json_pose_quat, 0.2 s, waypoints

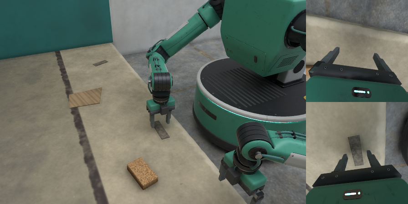R 505 -24 37, 0 -1 -100, -100 4 0, 62. L 472 409 93, 0 0 -100, 0 100 0, 110. Camera 859 676 696, -34 -75 -57, -91 41 0
{"right": {"position": [0.505, -0.024, 0.037], "rotation": [0.002, 0.694, -0.720, 0.003], "gripper": 0.062}, "left": {"position": [0.472, 0.409, 0.093], "rotation": [0.001, 0.000, -1.000, 0.001], "gripper": 0.110}}

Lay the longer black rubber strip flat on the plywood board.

{"right": {"position": [0.505, -0.024, 0.036]}, "left": {"position": [0.473, 0.408, 0.093], "rotation": [0.001, 0.000, -1.000, 0.000]}}
